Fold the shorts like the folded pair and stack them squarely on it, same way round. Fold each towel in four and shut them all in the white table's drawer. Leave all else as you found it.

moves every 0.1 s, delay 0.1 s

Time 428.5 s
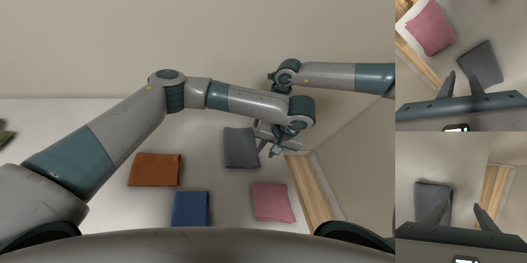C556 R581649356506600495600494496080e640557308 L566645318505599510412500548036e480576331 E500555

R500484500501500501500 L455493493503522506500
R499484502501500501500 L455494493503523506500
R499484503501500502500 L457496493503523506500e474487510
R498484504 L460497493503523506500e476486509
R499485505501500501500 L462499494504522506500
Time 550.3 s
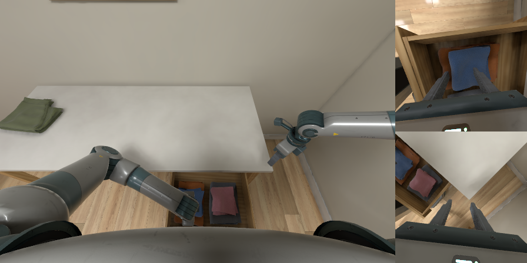C556 R592670322499600500583501556058e657562285 L494726279500599513500487599076e419634302 E500555

hold
L500490497497500500500
L500482496495500500500
L500474497493500500500
L499472498493500500500
L499472502493500500500e496482517
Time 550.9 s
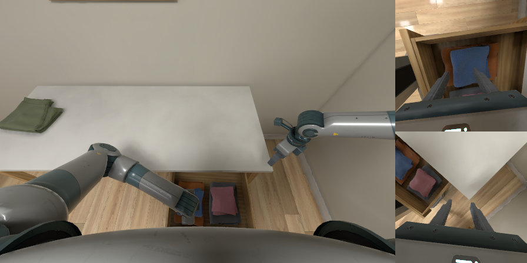C556 R592670322499600500583501556058e657562285 L494719279500600506500494600076e418631305 E500555

L499473503493500500500
L499480504
hold
L499496500499500500500
hold
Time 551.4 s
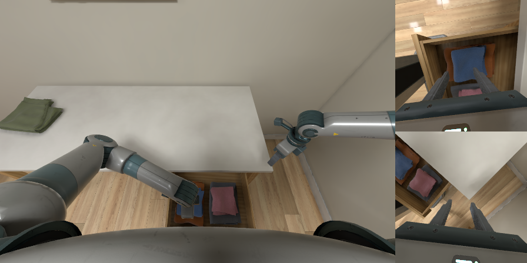C556 R592670322499600500583501556058e657562285 L494712280500600500500500600076e417626309 E500555

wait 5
L499500500
hold
hold
L507494487500500500460
L514488475500500500460
L521484464500500500460
